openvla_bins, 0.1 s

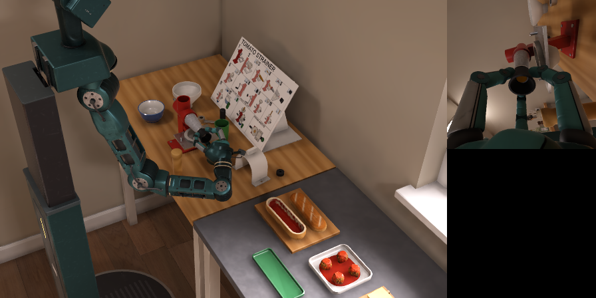R -68 -48 2125, -47 -56 68, -63 76 19, 29, tips 0 -22 152, 20 12 152, -20 12 152. Base. Camera 2335, 0 -78 -63

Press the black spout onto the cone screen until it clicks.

126 126 131 128 128 128 23 128 129 127 127 128 127 129 128 127 128 128 128
